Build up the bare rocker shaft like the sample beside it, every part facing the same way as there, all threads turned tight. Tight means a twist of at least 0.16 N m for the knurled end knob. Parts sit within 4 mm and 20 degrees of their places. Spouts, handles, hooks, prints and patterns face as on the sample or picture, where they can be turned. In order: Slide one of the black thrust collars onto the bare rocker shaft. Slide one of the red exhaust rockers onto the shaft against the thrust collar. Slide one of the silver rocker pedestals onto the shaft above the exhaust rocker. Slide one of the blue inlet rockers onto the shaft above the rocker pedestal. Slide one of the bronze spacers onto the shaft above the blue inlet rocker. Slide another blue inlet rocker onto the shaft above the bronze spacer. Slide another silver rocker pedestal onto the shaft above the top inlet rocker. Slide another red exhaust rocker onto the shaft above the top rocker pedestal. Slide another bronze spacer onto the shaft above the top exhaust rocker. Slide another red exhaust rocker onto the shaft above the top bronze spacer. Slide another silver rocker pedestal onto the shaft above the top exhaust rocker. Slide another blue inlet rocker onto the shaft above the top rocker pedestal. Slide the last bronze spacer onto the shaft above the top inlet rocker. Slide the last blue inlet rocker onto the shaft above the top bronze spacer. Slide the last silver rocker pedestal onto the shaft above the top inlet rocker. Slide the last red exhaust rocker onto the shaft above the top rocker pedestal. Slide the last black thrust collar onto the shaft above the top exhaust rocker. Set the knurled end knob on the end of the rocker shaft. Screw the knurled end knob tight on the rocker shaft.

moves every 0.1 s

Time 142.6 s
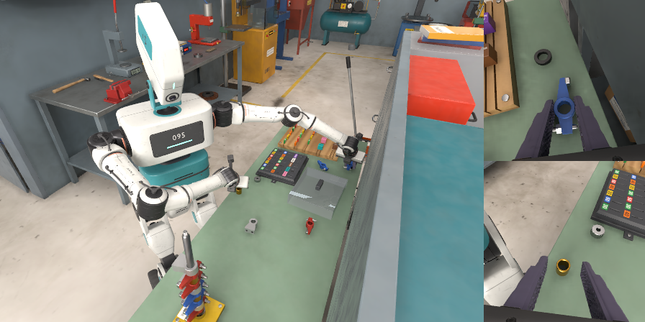C536 R496716499513572568598500481053e432652404 L647729553534581548581500442031e557646535

L500489499
L498478497500501500500
L491469491500504500500
L485466483500508500500
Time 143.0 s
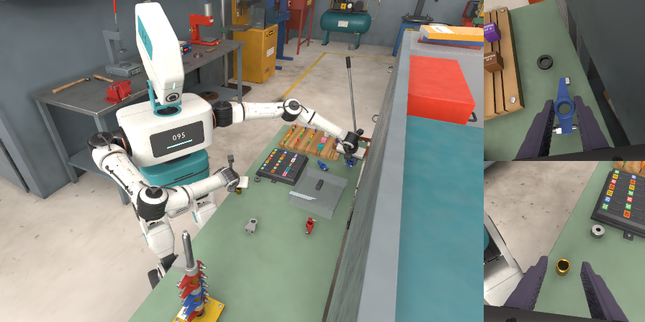C536 R496716499513572568598500481053e432652404 L646721551535581547580500440031e556639542

L477470473500513500500
L470476465500516500500
L467478460500517500500
L466478459500518500500
